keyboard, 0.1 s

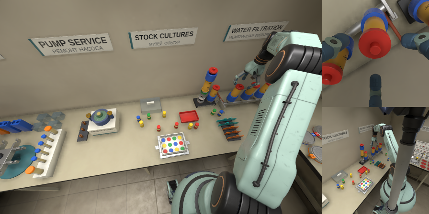R 513 518 557, -1 100 2, -53 -3 85, 72, tips 0 -44 146, 38 22 147, -38 22 147. Base. Head -9 54. Camera 769, 0 81 58, 100 0 0

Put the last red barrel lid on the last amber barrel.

> d2 r14 s12 z2
